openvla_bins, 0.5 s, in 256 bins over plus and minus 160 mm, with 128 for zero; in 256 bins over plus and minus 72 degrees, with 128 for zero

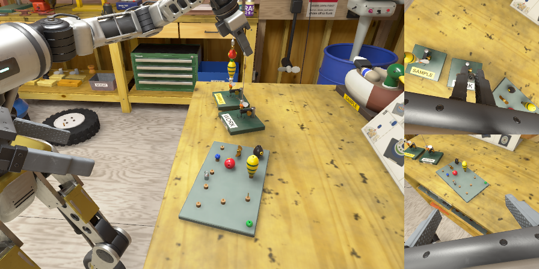R -180 20 374, 71 24 67, 60 30 -74, 110. L 131 -248 805, 50 64 59, 24 55 -80, 13. Base. Camera 505, -1 -83 -56

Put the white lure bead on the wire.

128 128 128 128 128 128 255 128 155 146 128 128 128 19 128 128 128
